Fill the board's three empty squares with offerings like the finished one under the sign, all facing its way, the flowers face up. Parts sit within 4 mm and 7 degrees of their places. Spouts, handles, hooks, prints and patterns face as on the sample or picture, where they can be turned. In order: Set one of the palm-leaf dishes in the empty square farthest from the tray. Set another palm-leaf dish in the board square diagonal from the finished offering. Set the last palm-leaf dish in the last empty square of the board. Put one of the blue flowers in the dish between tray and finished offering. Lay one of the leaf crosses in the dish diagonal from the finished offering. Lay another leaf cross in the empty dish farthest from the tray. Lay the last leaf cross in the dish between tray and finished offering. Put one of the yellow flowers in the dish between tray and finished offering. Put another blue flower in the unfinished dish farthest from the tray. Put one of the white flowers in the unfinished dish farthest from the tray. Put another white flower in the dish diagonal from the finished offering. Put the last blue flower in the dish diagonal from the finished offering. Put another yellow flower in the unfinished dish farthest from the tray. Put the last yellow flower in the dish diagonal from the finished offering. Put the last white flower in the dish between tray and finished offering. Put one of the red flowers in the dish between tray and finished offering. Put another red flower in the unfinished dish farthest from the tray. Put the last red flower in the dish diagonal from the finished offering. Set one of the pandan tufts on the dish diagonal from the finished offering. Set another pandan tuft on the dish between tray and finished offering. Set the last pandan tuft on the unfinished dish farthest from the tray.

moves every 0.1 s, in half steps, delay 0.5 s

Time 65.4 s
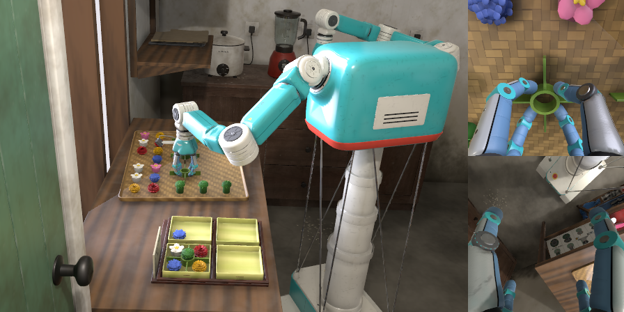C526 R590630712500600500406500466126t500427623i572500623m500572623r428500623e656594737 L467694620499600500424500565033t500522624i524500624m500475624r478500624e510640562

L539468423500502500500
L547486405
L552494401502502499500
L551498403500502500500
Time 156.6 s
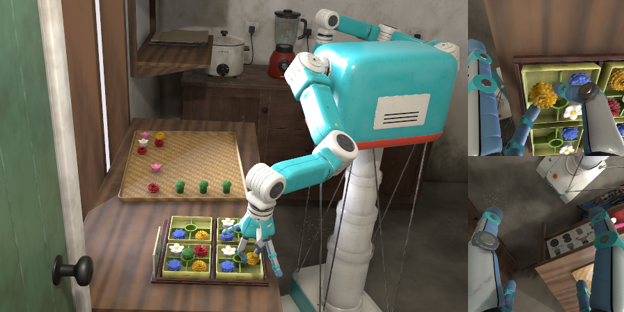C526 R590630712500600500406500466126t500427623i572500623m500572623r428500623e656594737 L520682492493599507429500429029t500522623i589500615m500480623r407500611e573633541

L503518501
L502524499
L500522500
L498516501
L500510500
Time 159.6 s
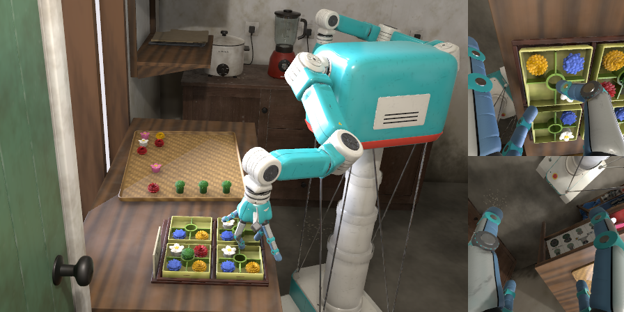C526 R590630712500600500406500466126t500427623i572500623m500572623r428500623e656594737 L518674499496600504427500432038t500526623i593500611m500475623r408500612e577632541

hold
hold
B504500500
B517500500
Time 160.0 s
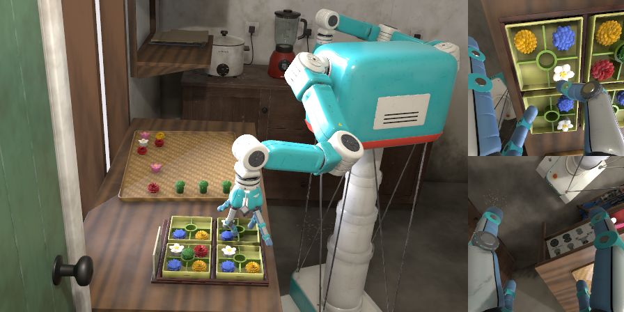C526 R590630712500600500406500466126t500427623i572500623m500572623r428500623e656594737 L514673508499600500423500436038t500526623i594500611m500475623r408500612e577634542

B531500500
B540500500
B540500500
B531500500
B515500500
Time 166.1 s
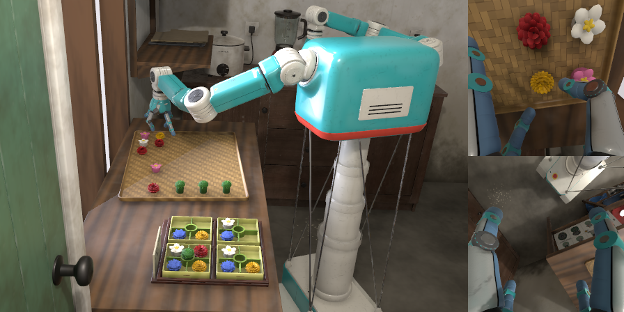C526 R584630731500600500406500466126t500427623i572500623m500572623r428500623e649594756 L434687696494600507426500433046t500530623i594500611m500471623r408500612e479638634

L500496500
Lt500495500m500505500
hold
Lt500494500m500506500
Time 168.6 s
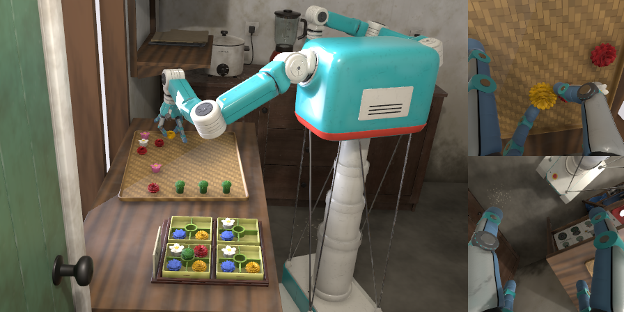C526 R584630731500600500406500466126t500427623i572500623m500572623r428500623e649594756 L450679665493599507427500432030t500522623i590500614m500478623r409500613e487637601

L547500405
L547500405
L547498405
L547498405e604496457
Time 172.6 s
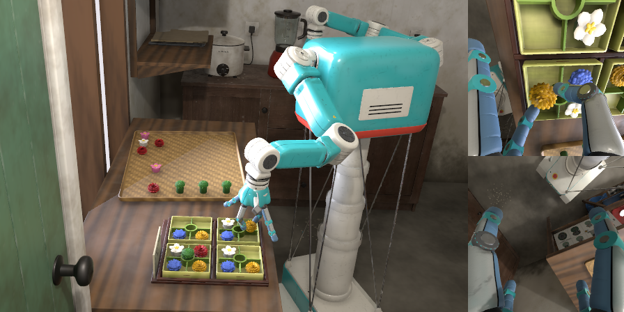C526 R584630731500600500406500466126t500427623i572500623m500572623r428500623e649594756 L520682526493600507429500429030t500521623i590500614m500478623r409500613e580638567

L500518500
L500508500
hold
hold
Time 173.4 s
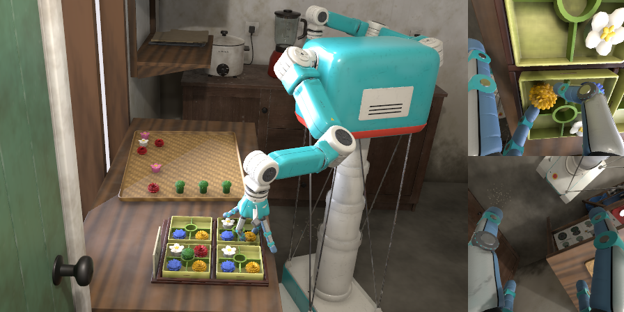C526 R584630731500600500406500466126t500427623i572500623m500572623r428500623e649594756 L520690525493600507429500429030t500521623i590500614m500478623r409500613e579640568

Lt500503500i499500501m500497500
Li499500501
L502494499t500502500i502500498r497500498
L502478499i505500496r495500496
L497458504i504500497
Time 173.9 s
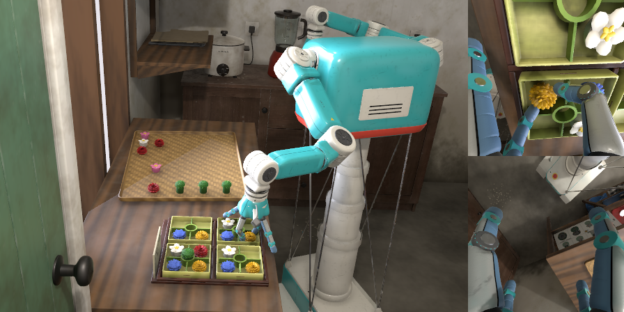C526 R584630731500600500406500466126t500427623i572500623m500572623r428500623e649594756 L520690525493600507429500429031t500522623i591500613m500478623r409500613e579640568

L481454528r496500496e499496498
L463460555499500498500i504500497e493508504
L450474578i504500497r498500498e487516505
L444486591498500496500r497500497e478524505
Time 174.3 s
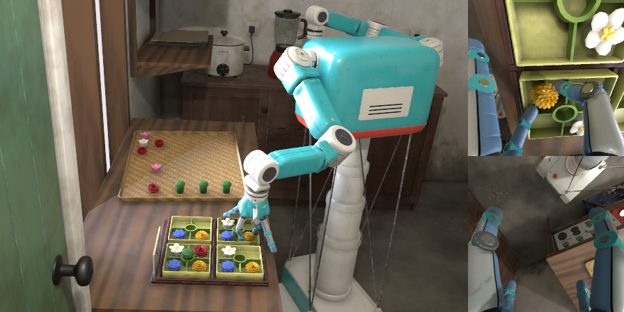C526 R584630731500600500406500466126t500427623i572500623m500572623r428500623e649594756 L520689525493600507429500429036t500525623i589500614m500475623r409500613e579640568

L439494595498500496500e469528505
L439496595498500496500e460528505
L440498592e454528506
L440498592499500498500e448524505
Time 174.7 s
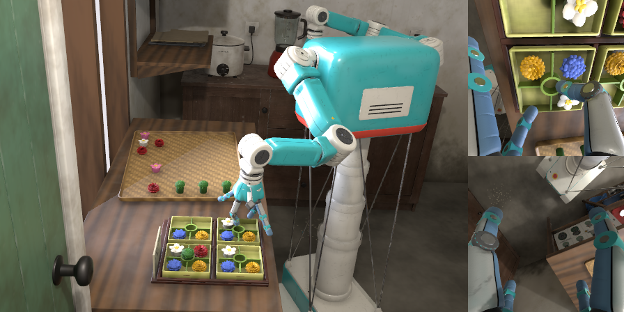C526 R584630731500600500406500466126t500427623i572500623m500572623r428500623e649594756 L514680533494600506429500429037t500526623i593500611m500475623r407500611e579639567

L440496592496500497500e444508493
L440496592e441492481
L440498592499500498500e432490482
L442498591498500496500e422488484
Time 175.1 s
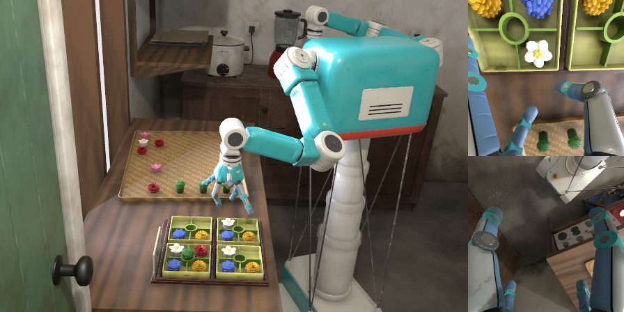C526 R584630731500600500406500466126t500427623i572500623m500572623r428500623e649594756 L501680554496600504429500429037t500526623i596500609m500475623r407500611e572645569

L439496595e412482487
L441496594499500498500e407482495
L441498594499500498500e401474500
L442498591498500496500e396466505
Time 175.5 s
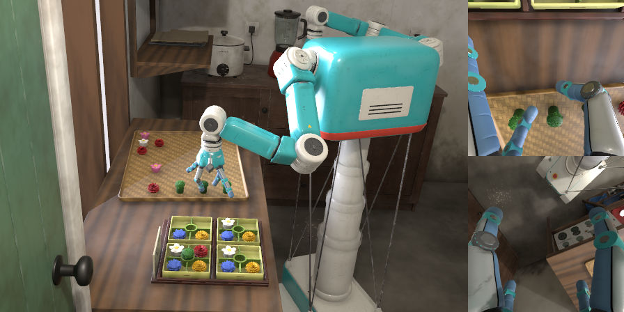C526 R584630731500600500406500466126t500427623i572500623m500572623r428500623e649594756 L488679574497600502429499429037t500526623i596500609m500475623r407500611e560647567

L440496592e391464516
L441496594499500498500e390466528
L441496594498500496500e393466538
L440498592e399474553
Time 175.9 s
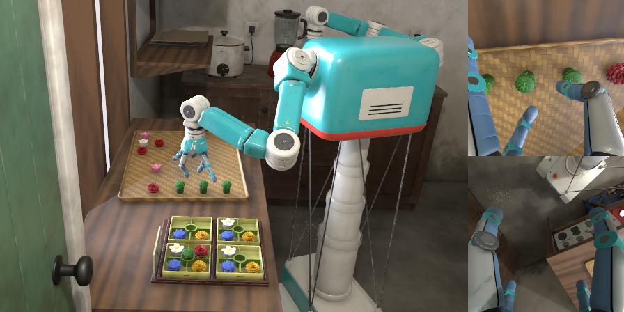C526 R584630731500600500406500466126t500427623i572500623m500572623r428500623e649594756 L475680595499600500429500430037t500526623i596500609m500475623r407500611e541643565

L440496592499500498500e405470561
L442496591499500498500e412472569
L442496591499500498500e423488581
L441498594498500496500e429498593
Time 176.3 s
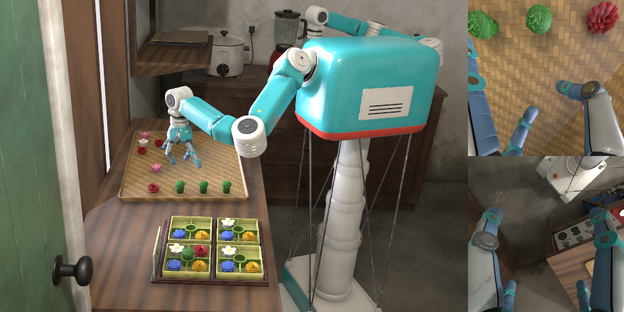C526 R584630731500600500406500466126t500427623i572500623m500572623r428500623e649594756 L462680616502600498429500430037t500526623i596500609m500475623r407500611e517636568

L441498594e437498599
L441496594497500499500e445498606
L440496592497500499500e453498613
L442496591499500498500e462496617
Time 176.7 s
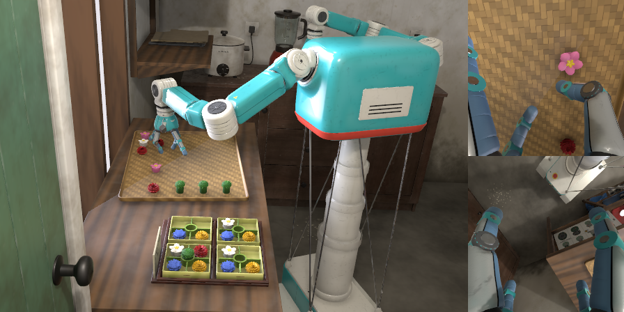C526 R584630731500600500406500466126t500427623i572500623m500572623r428500623e649594756 L448680636504600496429500429037t500526623i596500609m500475623r407500611e496629581

L449496583e472496610
L456496571500500500500e482494600
L468496551
L478494536
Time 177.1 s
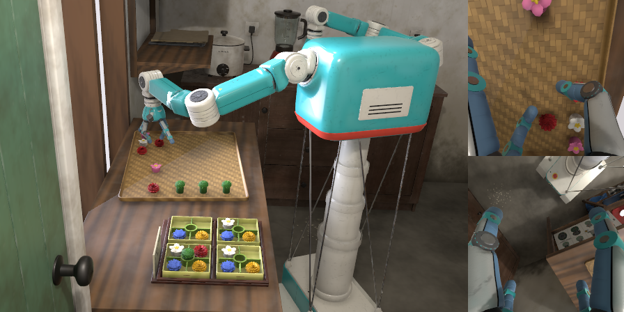C526 R584630731500600500406500466126t500427623i572500623m500572623r428500623e649594756 L435680657506600494429500429037t500526623i596500609m500475623r407500611e482629603

L490496519
hold
hold
hold
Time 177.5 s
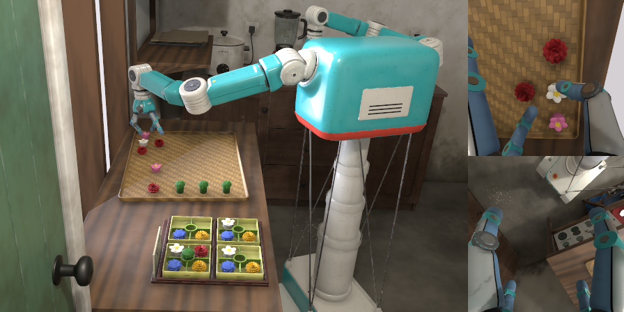C526 R584630731500600500406500466126t500427623i572500623m500572623r428500623e649594756 L424680673507599493429500429037t500526623i596500609m500475623r407500611e475627627

hold
L500520496500504500500t500504500m500496500
L498542492500506500500m500495500
L498550492500506500500
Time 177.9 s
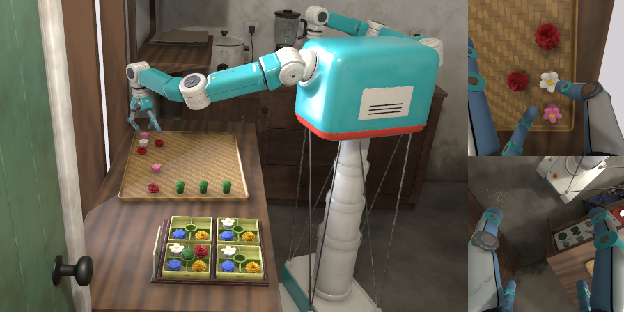C526 R584630731500600500406500466126t500427623i572500623m500572623r428500623e649594756 L422679677507600493429500429037t500526623i596500609m500475623r407500611e474626635

L499544494500506500500
L501536497
L502524499
L502512499
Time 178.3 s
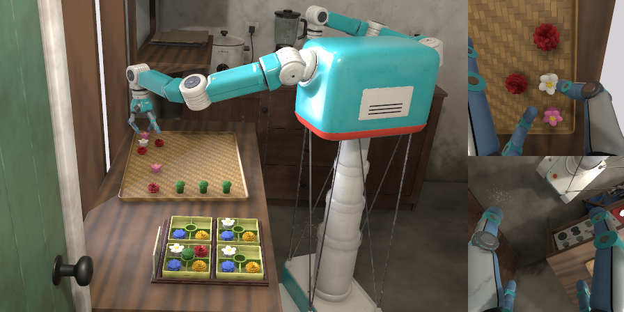C526 R584630731500600500406500466126t500427623i572500623m500572623r428500623e649594756 L422683676507600493428500431040t500527623i596500609m500474623r407500611e475627635

hold
hold
hold
hold
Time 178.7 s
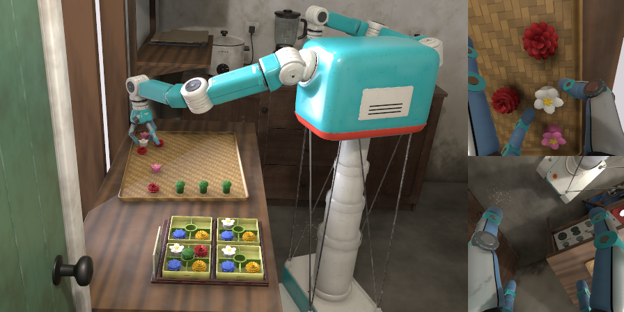C526 R584630731500600500406500466126t500427623i572500623m500572623r428500623e649594756 L422692675507599493426500433046t500529623i596500609m500470623r407500611e476630637

L499496498
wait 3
Lt500495500m500505500r497500497
hold
Lt500495500m500505500
Lt500495500m500505500
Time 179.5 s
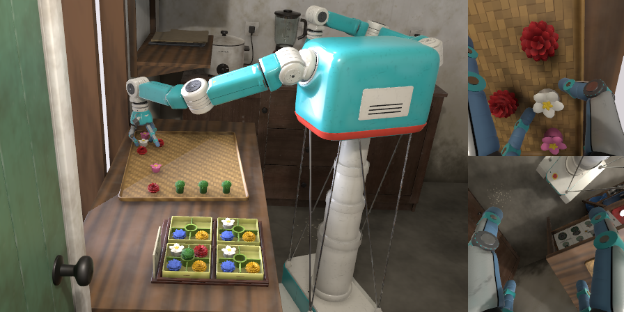C526 R584630731500600500406500466126t500427623i572500623m500572623r428500623e649594756 L422693675507599493426500433046t500529623i596500609m500470623r407500611e476631637

Lt500495500m500505500
Lt500495500m500505500
Lt500499499m500502499
Lt500498498i498500502m500504498r498500498
L501486497i497500503r499500499
L501466497t500496499m500505499
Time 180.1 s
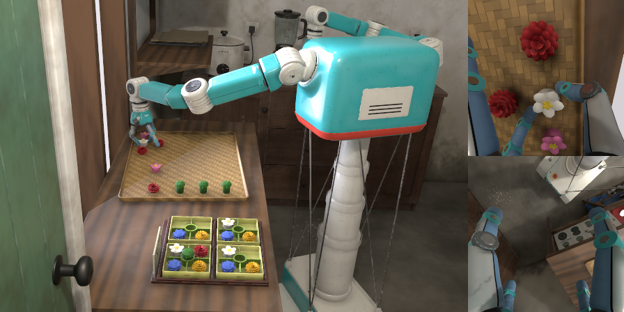C526 R584630731500600500406500466126t500427623i572500623m500572623r428500623e649594756 L422693675507599493426500433035t500524623i596500609m500475623r407500611e476631637

L505448488m500504499r499500499
L511438469
L520444444e501486420
L530462419e511492400
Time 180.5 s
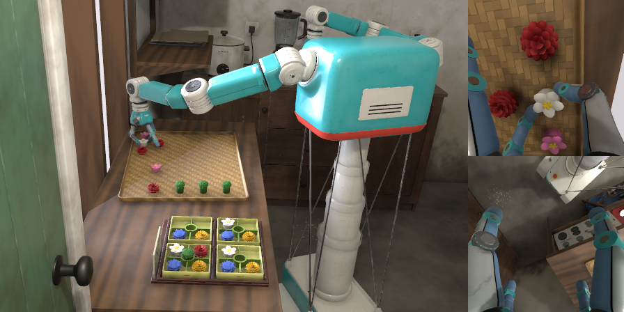C526 R584630731500600500406500466126t500427623i572500623m500572623r428500623e649594756 L422693675507599493426500433031t500522623i596500609m500477623r407500612e476631637

L537480402e520492388
L539492398e528492390
L537498399500498500500e535492398
L537500399e540494404
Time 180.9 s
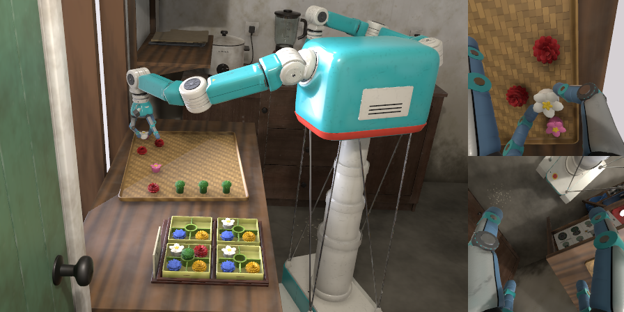C526 R584630731500600500406500466126t500427623i572500623m500572623r428500623e649594756 L423682671507600493426500433030t500521623i593500611m500478623r409500613e475627630

L538500396e546494411
L538500396499498498500e551496417
L537500399
L537500399
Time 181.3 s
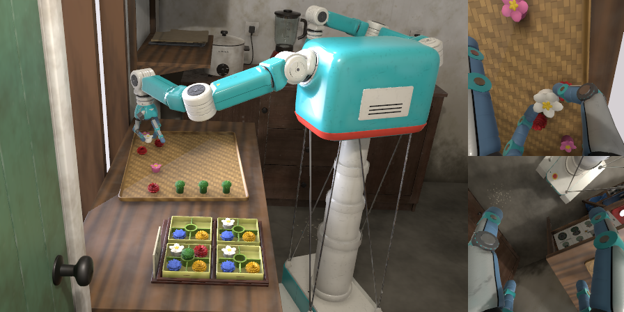C526 R584630731500600500406500466126t500427623i572500623m500572623r428500623e649594756 L431678651506600493426500433030t500520623i593500611m500478623r409500613e479625607

L537500399
L537500399500498500500
L537498399
L537498399
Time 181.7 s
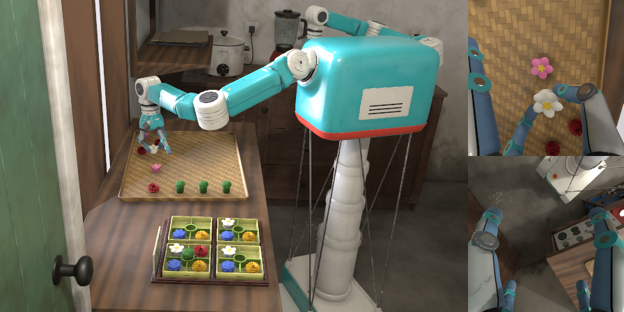C526 R584630731500600500406500466126t500427623i572500623m500572623r428500623e649594756 L440679629507600493427500432029t500520623i593500611m500478623r409500613e489624587

L537500402e565498457
L537500402498498501500e568516467
L537500399e568514471
L536498400e563514478
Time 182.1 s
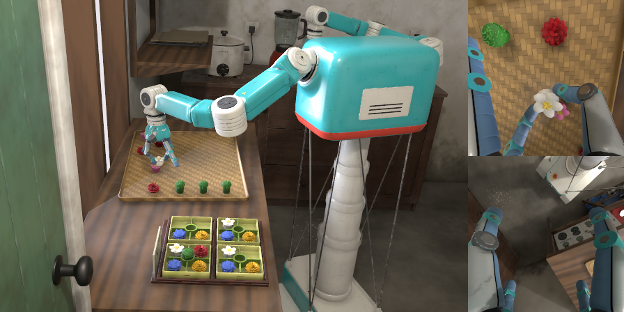C526 R584630731500600500406500466126t500427623i572500623m500572623r428500623e649594756 L448679607507600493428500431029t500520623i593500611m500478623r409500613e502622572

L537498399e559514483
L537500402e554516487
L537500399500498500500e552516491
L537500402e545508492
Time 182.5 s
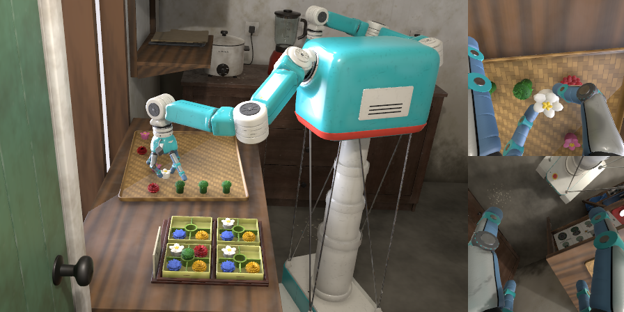C526 R584630731500600500406500466126t500427623i572500623m500572623r428500623e649594756 L456679585506600493428500430029t500520623i593500611m500478623r409500613e517622562

L533504408e535512498
L530506419497498499500e527510499
L524510438e517502498
L515512456
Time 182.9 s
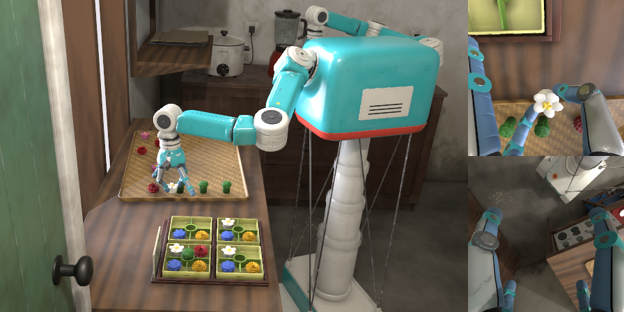C526 R584630731500600500406500466126t500427623i572500623m500572623r428500623e649594756 L464679563507600493428500430029t500520623i593500611m500478623r409500613e531625557

L509510475
L504504491
hold
hold
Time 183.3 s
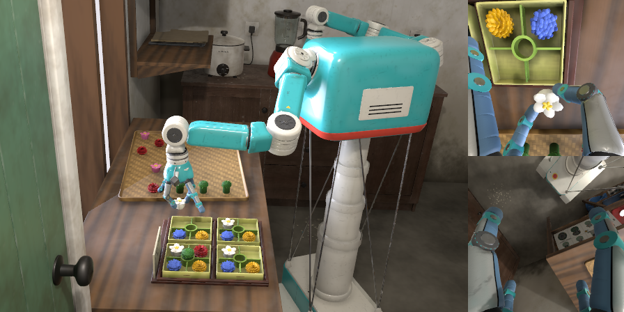C526 R584630731500600500406500466126t500427623i572500623m500572623r428500623e649594756 L471680544507599493429500429029t500520623i593500611m500478623r409500613e539628557

hold
hold
hold
L498498501
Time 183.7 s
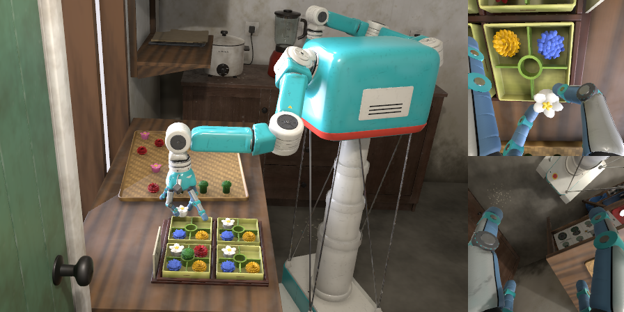C526 R584630731500600500406500466126t500427623i572500623m500572623r428500623e649594756 L473682539507599493429500429029t500520623i593500611m500478623r409500613e540627556

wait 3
L500502496
L497508490
L497510490
L499510494
L501518497
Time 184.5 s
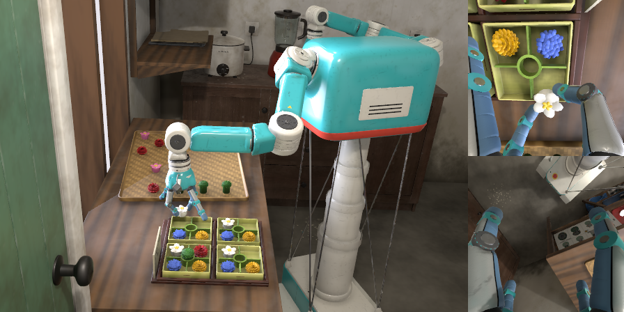C526 R584630731500600500406500466126t500427623i572500623m500572623r428500623e649594756 L473682539507599492429500429029t500520623i593500611m500478623r409500613e540627556

L500526500
L500526500
L500518500
L502508499
